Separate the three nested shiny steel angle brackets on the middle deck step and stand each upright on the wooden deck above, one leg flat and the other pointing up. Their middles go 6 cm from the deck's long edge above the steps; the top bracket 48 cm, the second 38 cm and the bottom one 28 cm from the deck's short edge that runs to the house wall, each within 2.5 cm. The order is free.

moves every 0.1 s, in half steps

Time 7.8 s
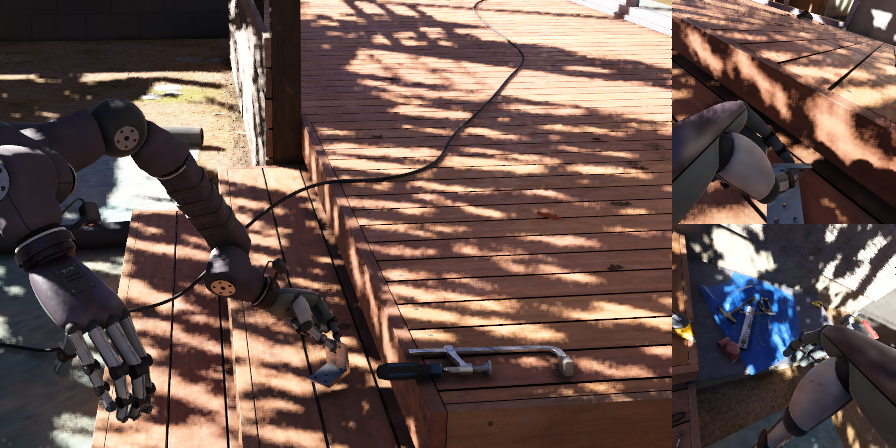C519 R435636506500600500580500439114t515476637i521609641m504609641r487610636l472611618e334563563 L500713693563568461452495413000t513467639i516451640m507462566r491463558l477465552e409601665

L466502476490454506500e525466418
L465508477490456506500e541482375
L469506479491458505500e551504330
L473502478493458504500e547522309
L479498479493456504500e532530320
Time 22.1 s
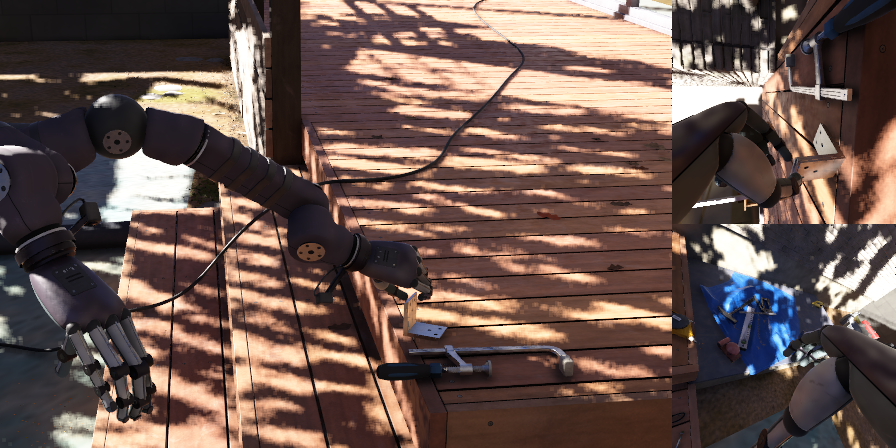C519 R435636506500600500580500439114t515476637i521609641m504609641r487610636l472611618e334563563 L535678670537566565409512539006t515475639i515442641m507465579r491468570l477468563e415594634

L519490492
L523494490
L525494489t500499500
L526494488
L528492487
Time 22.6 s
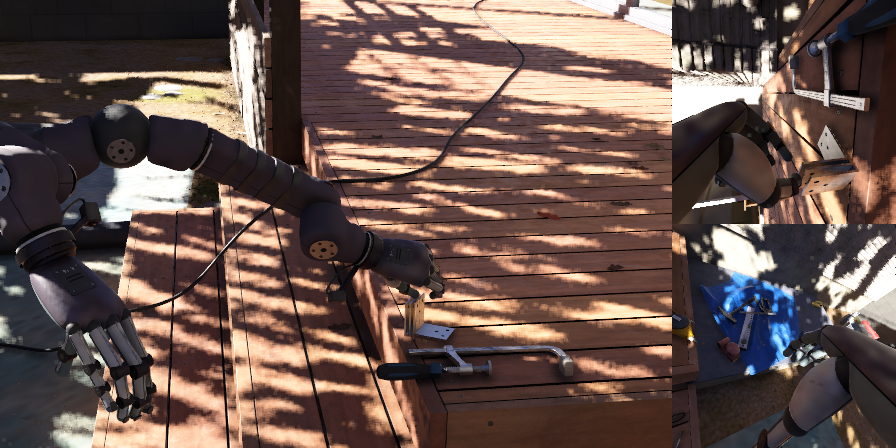C519 R435637506500600500580500439114t515476637i521609641m504609641r487610636l472611618e334563563 L540677668536567565409512539006t515475639i515442641m507465579r491468570l477468563e417598634

L526492488
L526494488
L526492488
L525488486
L525482489
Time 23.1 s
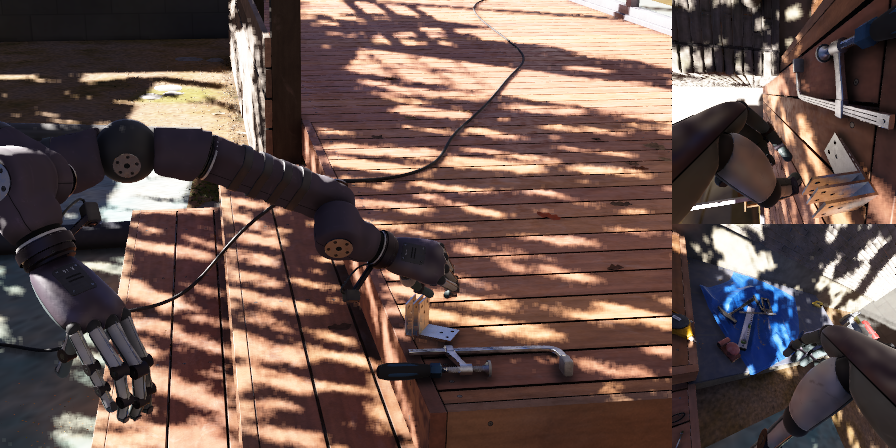C519 R435637506500600500580500439114t515476637i521609641m504609641r487610636l472611618e334563563 L546675666536567565409512539006t515474639i515442641m507465579r491468570l477468563e419604635

L518484493
hold
hold
hold
hold
L484500506502502499500
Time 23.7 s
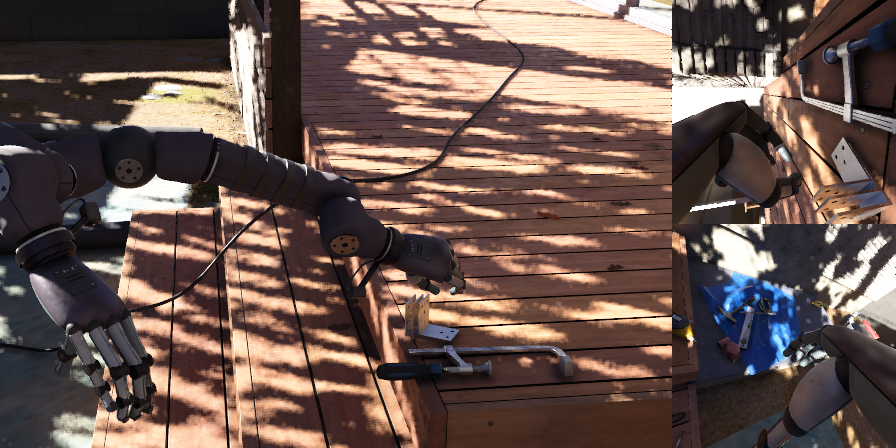C519 R435637506500600500580500439114t515476637i521609641m504609641r487610636l472611618e334563563 L548674665536566565409512539006t515474639i515442641m507465579r491468570l477468563e419606636

L469502510500504500500
L461506513500506500500
L462510511499508498500
L474518507
L487520503
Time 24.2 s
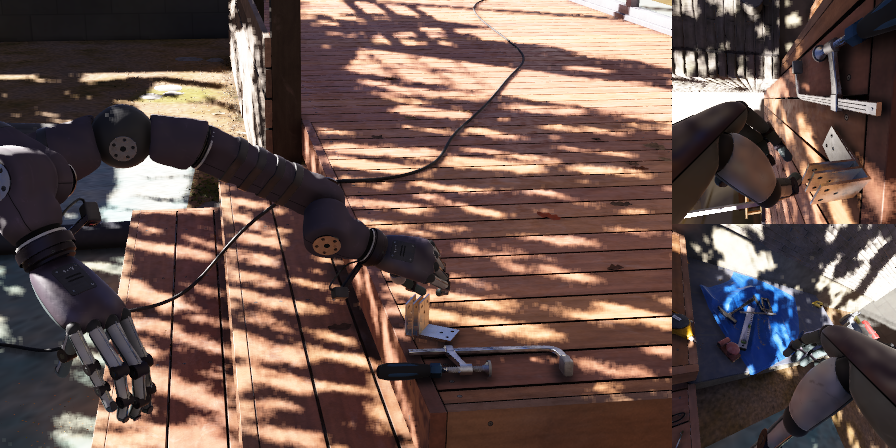C519 R435636506500600500580500439114t515476637i521609641m504609641r487610636l472611618e334563563 L542676667540566564410512543006t515474639i515442641m507465579r491468570l477468563e417599638

L497518497
L503512497
L509508495
L512508492
L518510490
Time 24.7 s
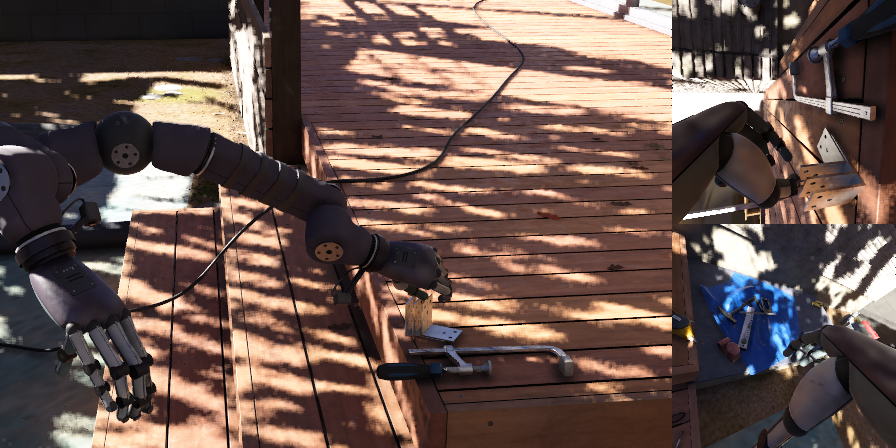C519 R435636506500600500580500439114t515476637i521609641m504609641r487610636l472611618e334563563 L543678667540566564410512543006t513474639i515442641m507465579r491468570l477468563e418601638

L518512490
L513516494
L504512499500500500500
L496510501
L491508502
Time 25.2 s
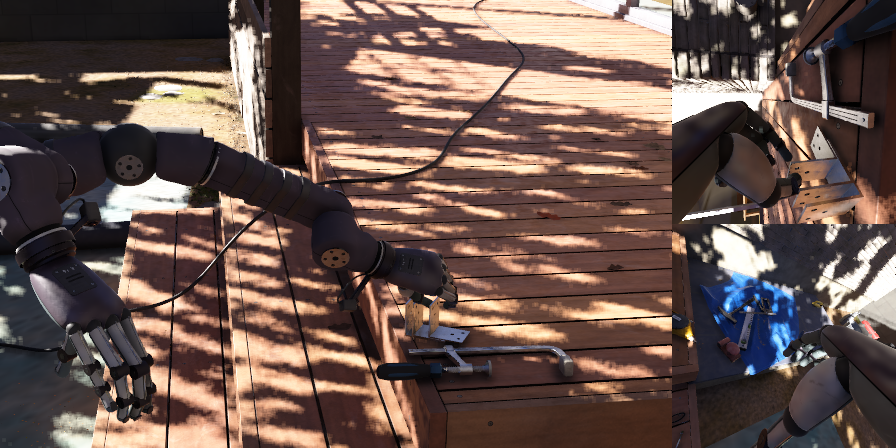C519 R435637506500600500580500439114t515476637i521609641m504609641r487610636l472611618e334563563 L546680666539566564410512543006t515474639i515442641m507465579r491468570l477468563e419606638

L493506501
hold
hold
Lt501496500i500505500
hold
Lt501496500i500505500
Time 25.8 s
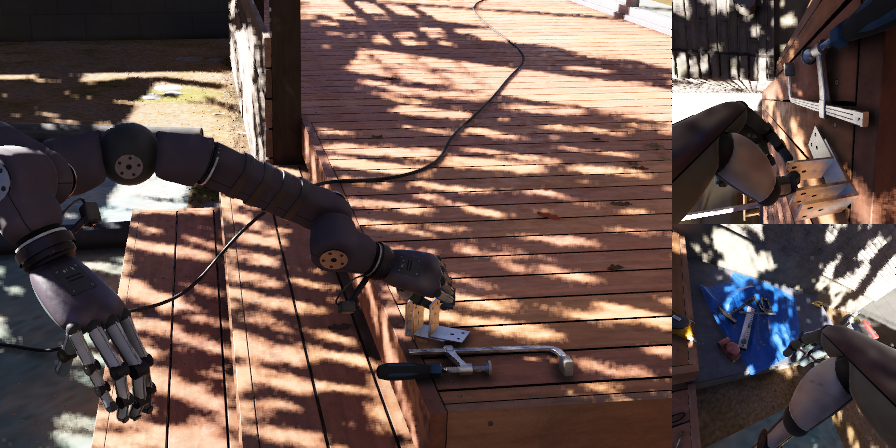C519 R435637506500600500580500439114t515476637i521609641m504609641r487610636l472611618e334563563 L545681666539567564410512543000t515471639i515445641m507465579r491468570l477468563e419606638

Lt501501500i500505500
Lt500502500i500505500
Li500505500
Li500505500m500500501
Lt500496499i500504498m500499500
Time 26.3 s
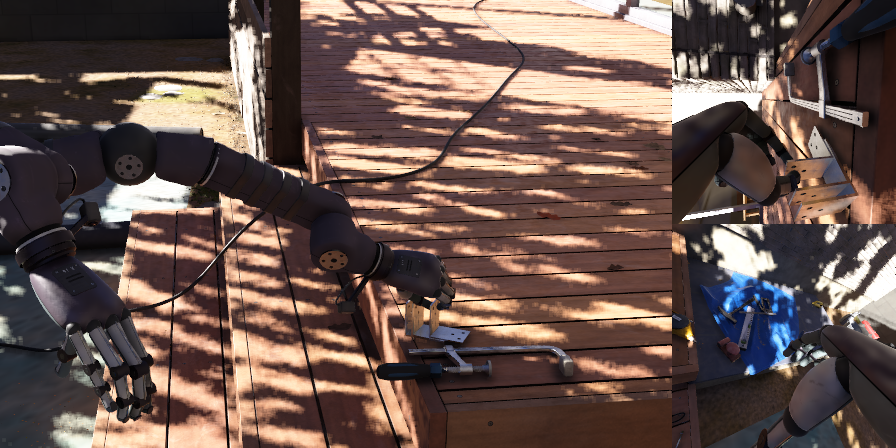C519 R435637506500600500580500439114t515476637i521609641m504609641r487610636l472611618e334563563 L545681666539566564410512543000t515471639i515451641m507465579r491468570l477468563e419606638

Lt501489498i501509495m500499497r500499497l500499497
Lt502483496i503514493m500500496r500500496
Lt501486497i502511495m500500496r500500496l500499497
L500496500i502512494m500500496r500499496l500499497
L502492499m500500496r500499496l500499497
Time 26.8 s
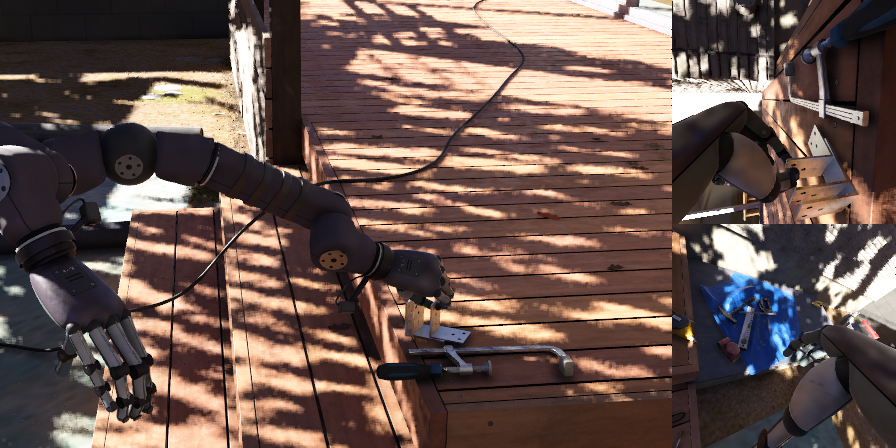C519 R435636506500600500580500439114t515476637i521609641m504609641r487610636l472611618e334563563 L545681666539566564410512543000t515467639i516454640m507464575r491467565l477467559e419606638

L503482497t501488496i502513494m500500496l500499497
L506476495t501487496m500500496r500499497l500499497
L506478495i501514493m500500496r500499497l500499497
Li502514493m500499496r500499497l500499497
L500494500t502486495r500499497
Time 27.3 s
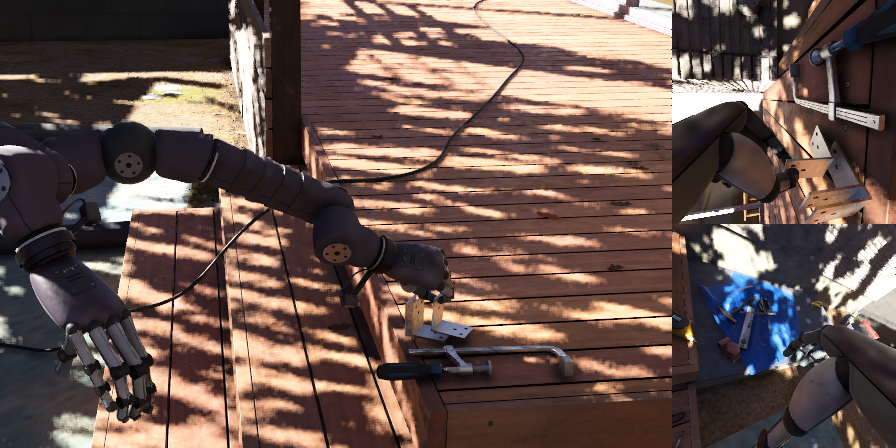C519 R435636506500600500580500439114t515476637i521609641m504609641r487610636l472611618e334563563 L546678665539566564410512543000t515467639i515455640m507464568r491465560l477465554e419605638

Lm500499498l500499498
hold
Li500515492m500499499r500499499
L505498509
L515494527499500498500
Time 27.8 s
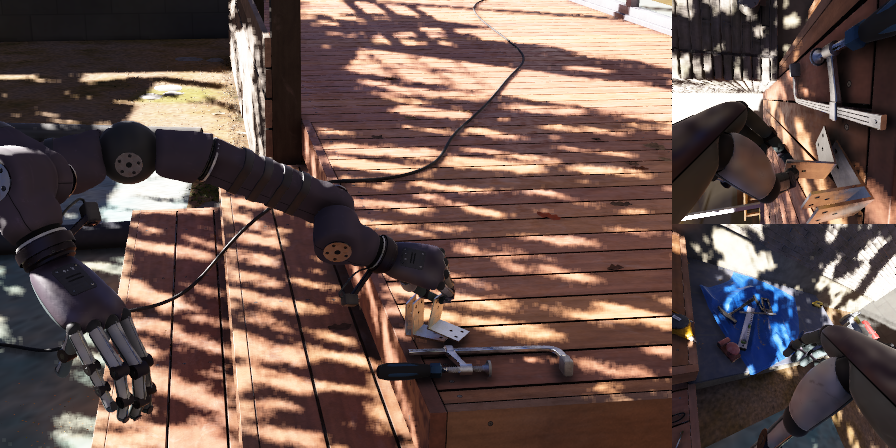C519 R435637506500600500580500439114t515476637i521609641m504609641r487610636l472611618e334563563 L546678665539566564410512543000t515467639i517455640m507463566r491464557l477464552e419606639

L515492558499500496500
L503492590498500494500e489540586
L486492612498498494500e478528598
L470496625498498494500
L459496627496498493500
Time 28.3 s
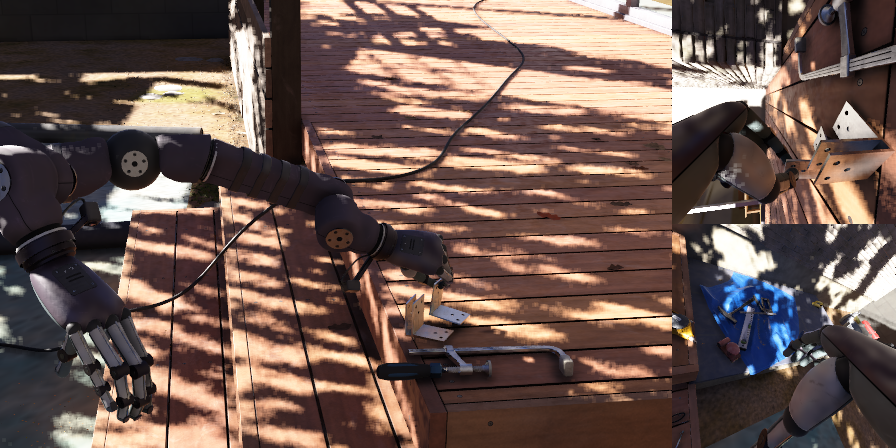C519 R435636506500600500580500439114t515476637i521609641m504609641r487610636l472611618e334563563 L548677680540566563410514542000t514467639i516455640m507462566r491464557l477464552e416612654

L452502625
L447506622495500494500
L442508620495500494500t503486496i502514493
L443512612
L444512598498498494500
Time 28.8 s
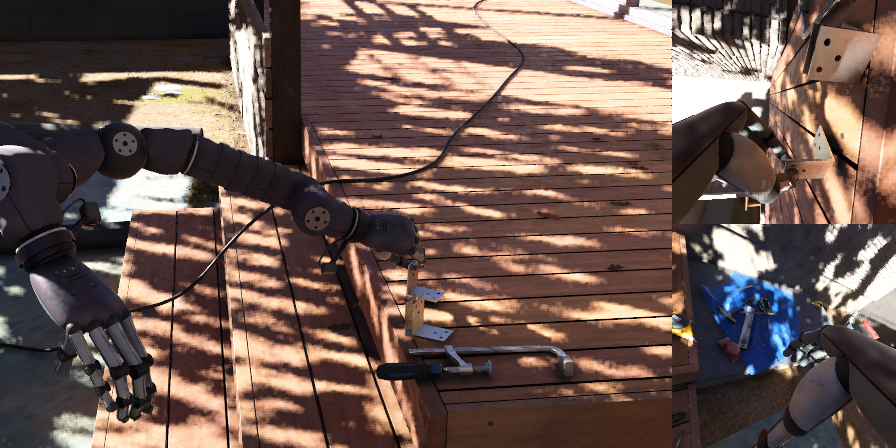C519 R435636506500600500580500439114t515476637i521609641m504609641r487610636l472611618e334563563 L537679708543566561411519541000t514467639i515455640m507462566r491464557l477464552e405615676

L452514576
L459516554
L472516532
L485514516
L494510505t502493498i501507497
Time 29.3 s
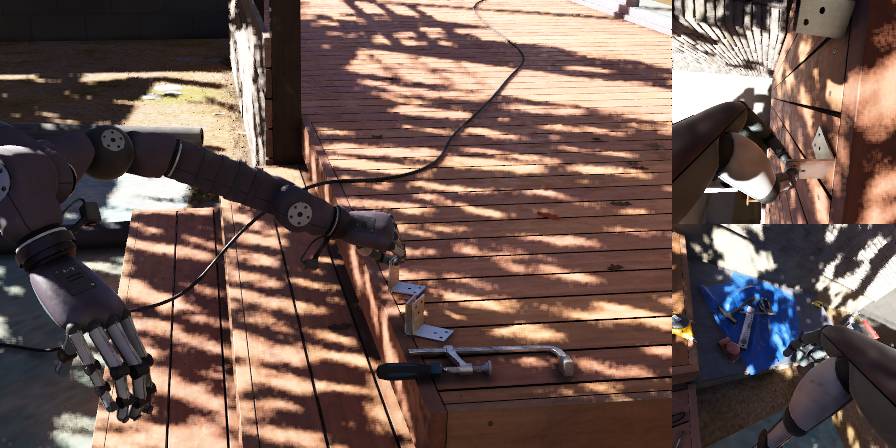C519 R435636506500600500580500439114t515476637i521609641m504609641r487610636l472611618e334563563 L529682720543566561411521540000t514467639i515455640m507462566r491464557l477464552e398618686

L497506500t500499500i500501500
Lt500502500i500498500
Lt500504500i500496500
Lt501508500i500490500m500500502r500501503l500501503
Li500490500m500500505r500503507l501503506
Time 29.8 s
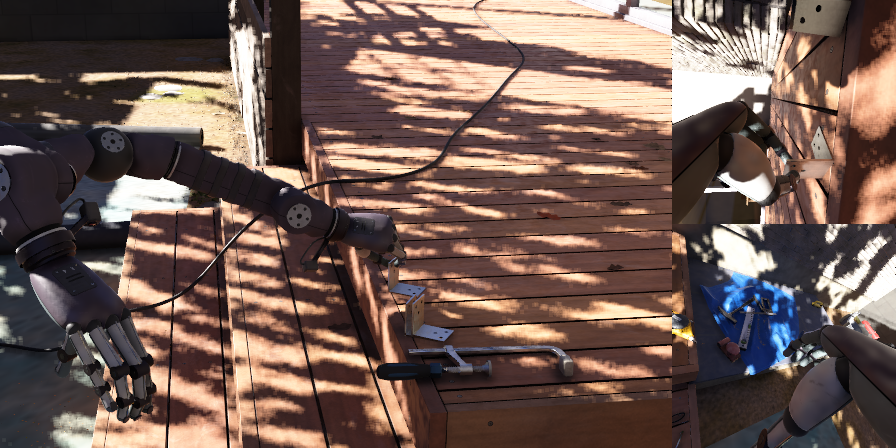C519 R435637506500600500580500439114t515476637i521609641m504609641r487610636l472611618e334563563 L529682720543566561411521540001t514472639i515449640m507462566r491464558l477465552e398619686

Lt501502500m500501505r500504508l501504507
Lt500499500m500503510r500502508l500502507
L499500498m499502509r500501506
hold
Lm500500503r500500502l500500501
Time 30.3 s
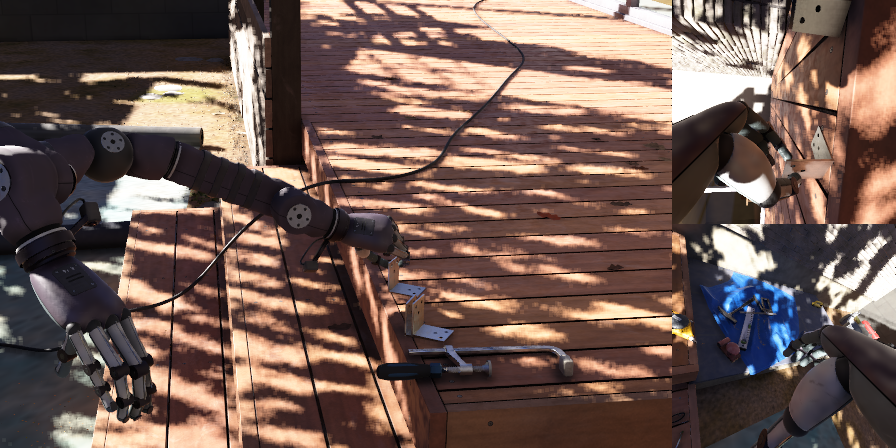C519 R435637506500600500580500439114t515476637i521609641m504609641r487610636l472611618e334563563 L529683720543566561411521540006t515474639i515442640m506465578r491468569l478468561e398619686

hold
hold
L499488498l500500501
L499474496
L503458482
L509452461
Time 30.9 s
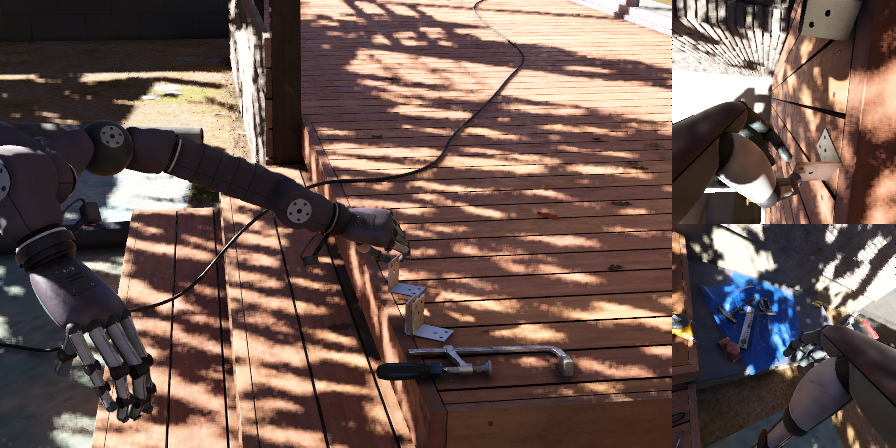C519 R435636506500600500580500439114t515476637i521609641m504609641r487610636l472611618e334563563 L530679719543566561411521540006t515474639i515442640m507465580r491468570l478468563e398616685

L518458429501500502500
L526468404
L531480386503498503500
L533486382504496505500
L535492378505496506500
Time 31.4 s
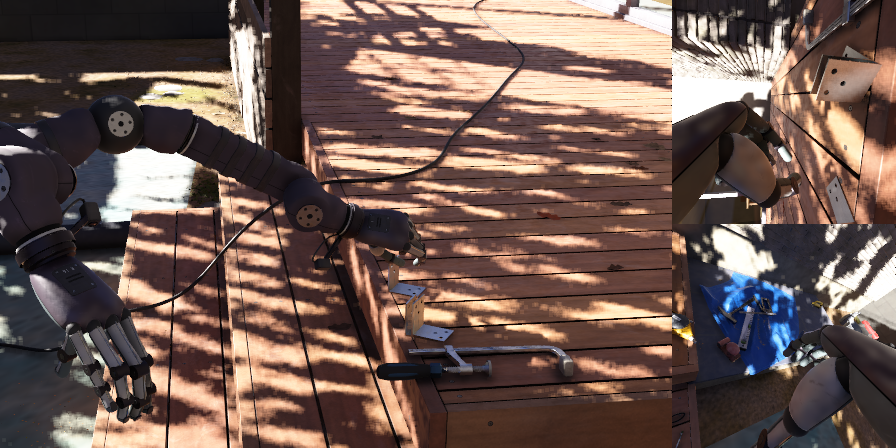C519 R435637506500600500580500439114t515476637i521609641m504609641r487610636l472611618e334563563 L535674700542566562410519540006t515474639i515442640m507465580r491468570l478468563e407601668

L535494375504494507500
L537496374505494506500
L535498375505496506500
L533500388505496506500
L526498407
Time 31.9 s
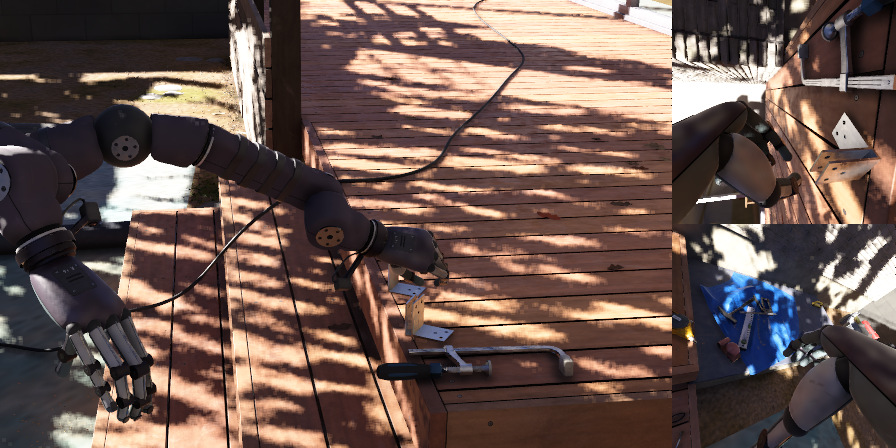C519 R435637506500600500580500439114t515476637i521609641m504609641r487610636l472611618e334563563 L542674675537567565408514538006t515474639i515442640m507465580r491468570l478468563e416599641

L516500436503498503500
hold
hold
hold
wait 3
L497500503
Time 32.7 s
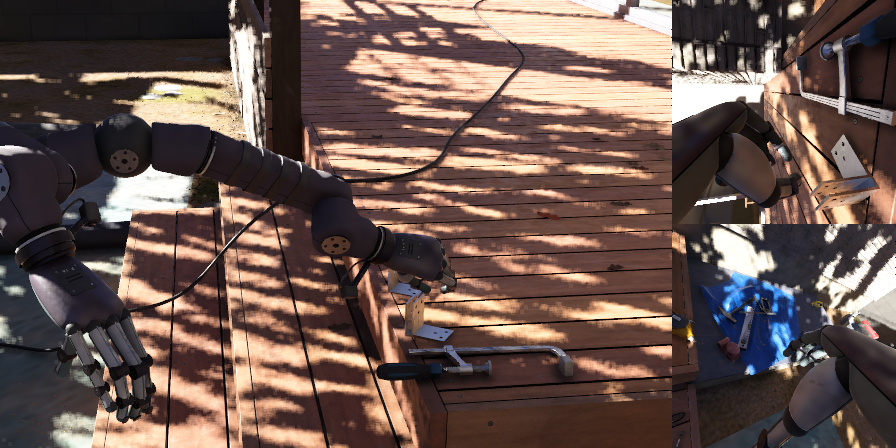C519 R435637506500600500579500439114t515476637i521609641m504609641r487610636l472611618e334563563 L544674667535566566408512537006t515474639i515442640m507465580r491468570l478468563e418601634

hold
L497500503
hold
hold
hold
L485500505500506500500
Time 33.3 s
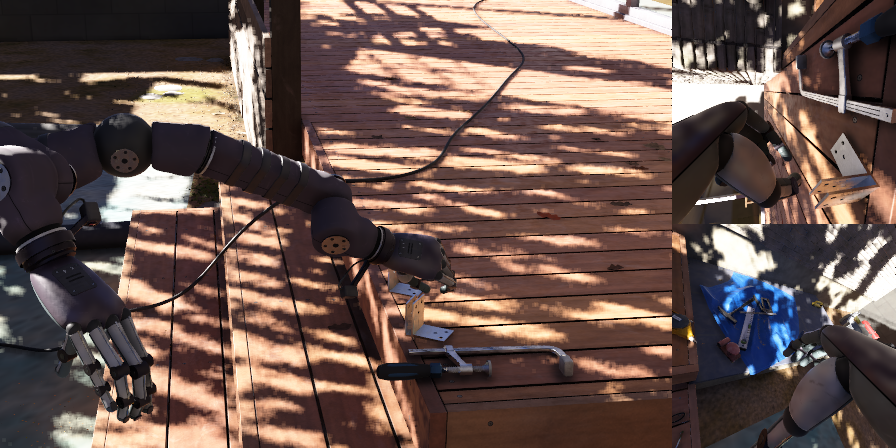C519 R435637506500600500580500439114t515476637i521609641m504609641r487610636l472611618e334563563 L544674667535566566408512537006t515474639i515442640m507465580r491468570l478468563e418601634

L471502509500510500500
L465508511500514500500
L468514506500514500500
L479522503500510500500
L489522499
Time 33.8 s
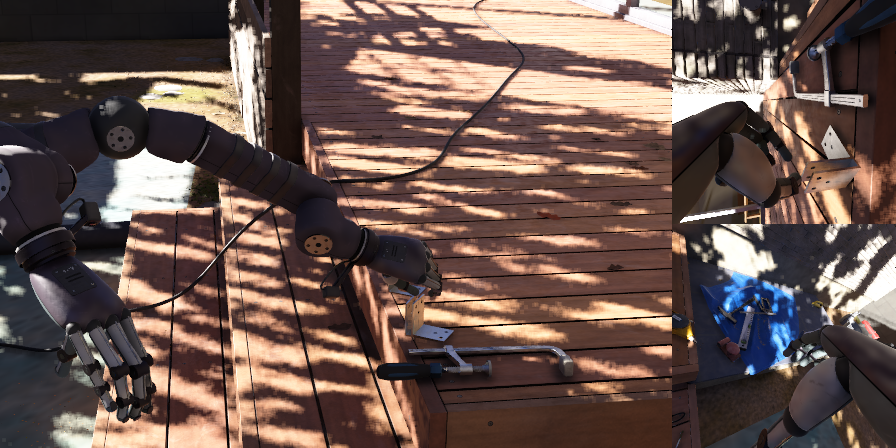C519 R435636506500600500580500439114t515476637i521609641m504609641r487610636l472611618e334563563 L539676669541566563411512545006t515474639i515442640m507465580r491468570l478468563e415596640

L499518498
L503512497
L509508495
L513506491
L516508489
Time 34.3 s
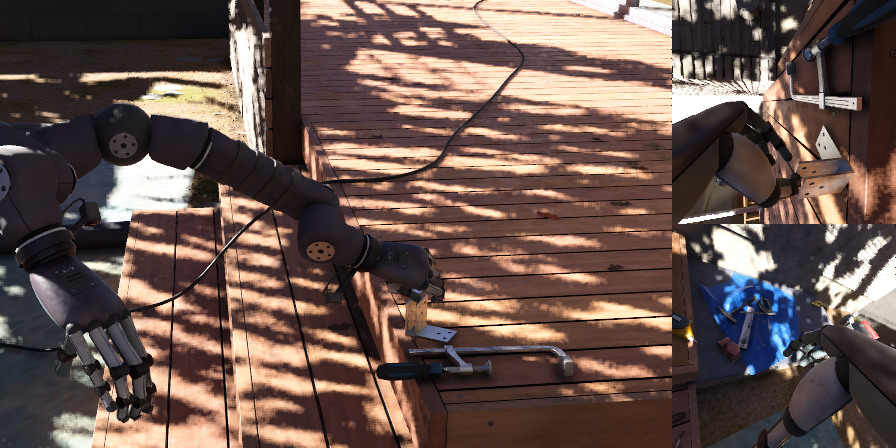C519 R435636506500600500580500439114t515476637i521609641m504609641r487610636l472611618e334563563 L541679668541566563411512545006t514474639i515442640m507465580r491468570l478468563e416598640

L515508490t501500500
L510508494
L503512497
L496512501
L493510504i500501501
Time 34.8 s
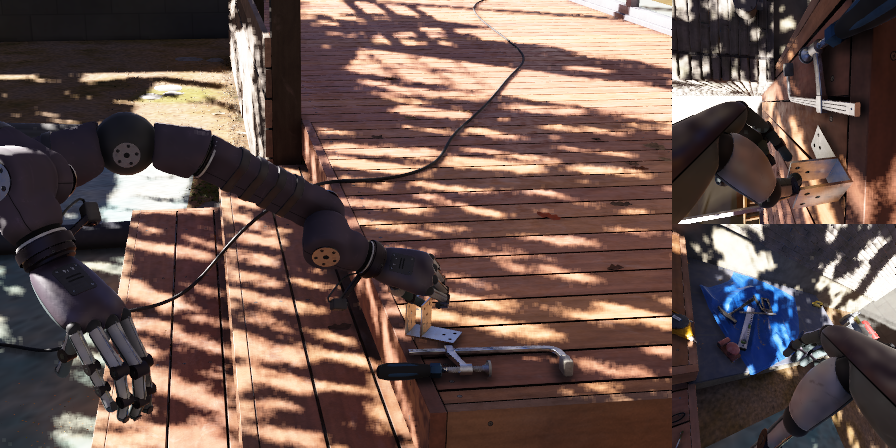C519 R435637506500600500580500439114t515476637i521609641m504609641r487610636l472611618e334563563 L542681667541566563411512545006t515474639i515442640m507465580r491468570l478468563e418602640

hold
L494504502
hold
Lt501496500i500506499
hold
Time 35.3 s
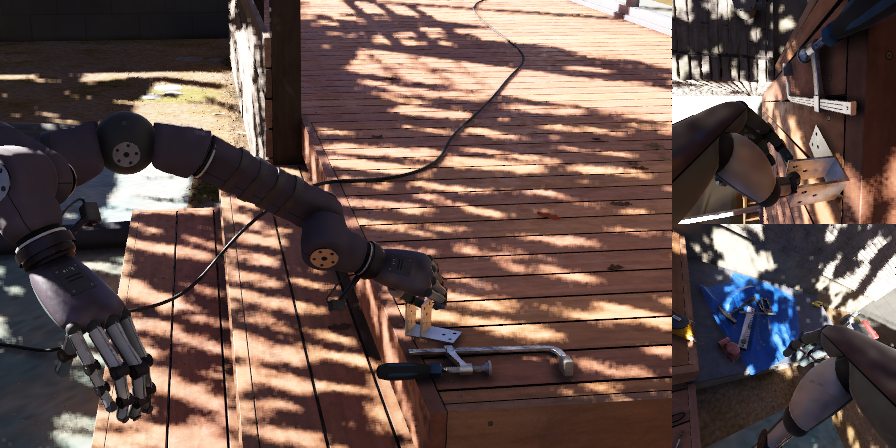C519 R435637506500600500580500439114t515476637i521609641m504609641r487610636l472611618e334563563 L542682667541566563411512545001t514471639i515445641m507465580r491468570l478468563e417602640

Li500506500
Lt501502500i500504500
Li500505500
Li500505500
Lt501498500i500502499
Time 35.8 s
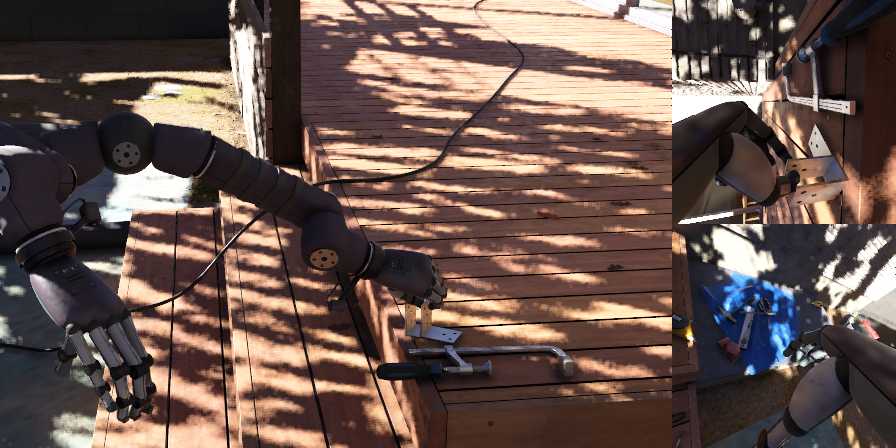C519 R435637506500600500580500439114t515476637i521609641m504609641r487610636l472611618e334563563 L542682667541566563411512545000t514471639i515453641m507465580r491468570l478468563e417602640

Lt501492499i501506497m500500497r500500498l500500498
Lt502487497i502510494m500500496r500500496l500500497
Lt502488497i502510495m500500496l500500497
L500496497t501495498i501505497m500500496r500500496l500500497
L500494497t501497499i500503498m500500496r500499496l500499497
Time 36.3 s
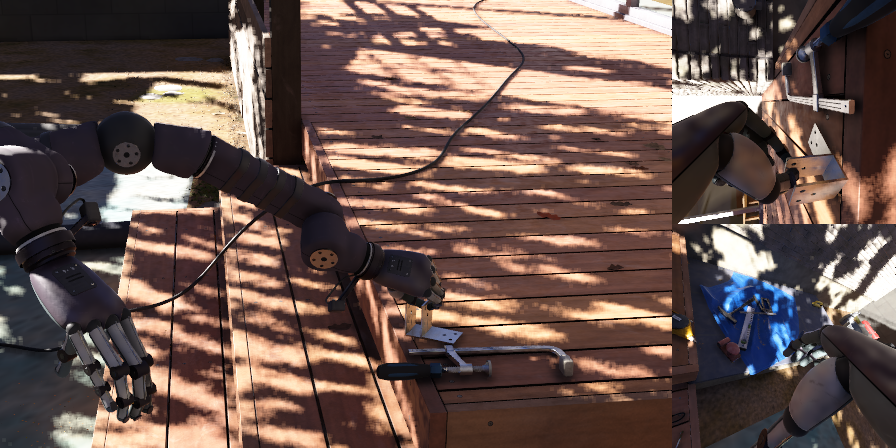C519 R435637506500600500580500439114t515476637i521609641m504609641r487610636l472611618e334563563 L542682668541566563411512545000t515467639i516454639m507465575r491468566l478468559e417602640

L503486497m500500496l500499497
L507478496t500495499i500504498m500500496r500499497l500499497
L507474496m500500496r500499497l500499497
hold
Li501506498m500499497r500499497l500499497
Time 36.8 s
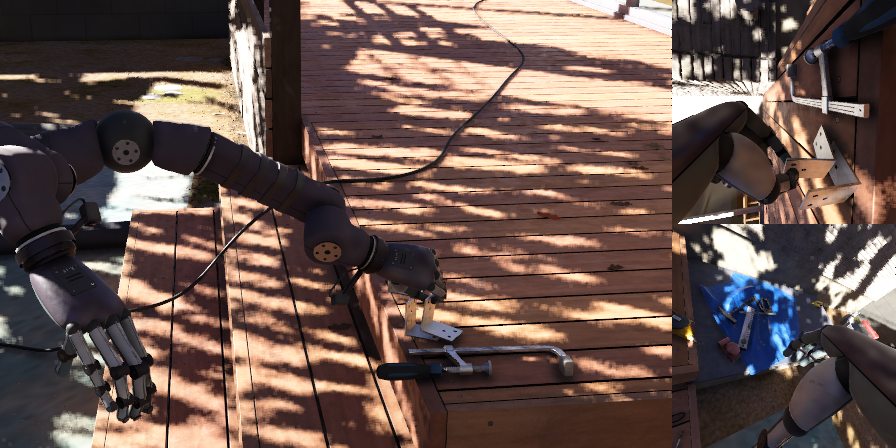C519 R435636506500600500580500439114t515476637i521609641m504609641r487610636l472611618e334563563 L543679667541567563411512545000t514467639i516454639m507465568r491466560l478466554e417601640

Lt501493498i501507497r500499498
Lt501491498i501509496m500498498r500498498l499499498
Lt502489497i502510495l499499499
Lt502488497i502512495
L499498498t502487496i502513494
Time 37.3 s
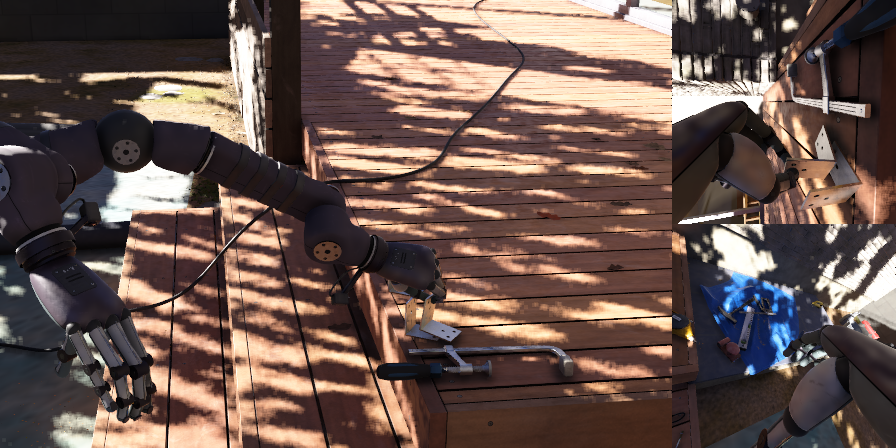C519 R435637506500600500580500439114t515476637i521609641m504609641r487610636l472611618e334563563 L543678667541566563411512545000t515467639i516454639m507463566r491464558l477465552e417601640

L499498496
L500498494t502486495i503515493
hold
hold
hold
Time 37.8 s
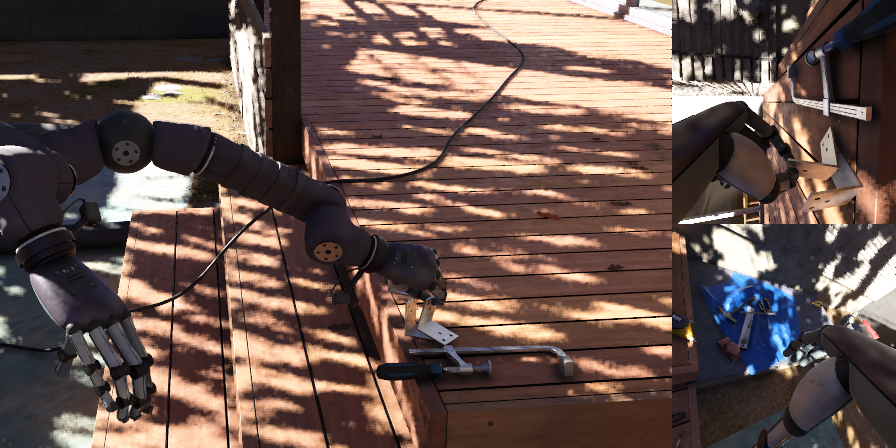C519 R435637506500600500580500439114t515476637i521609641m504609641r487610636l472611618e334563563 L543678666541566563411512545000t515466638i519455640m507463566r491464558l477465552e417601640

L508494525497500497500
L516488552498498494500
L519484587495496491500
L511484602494496490500
L486490610492496488500t503486496
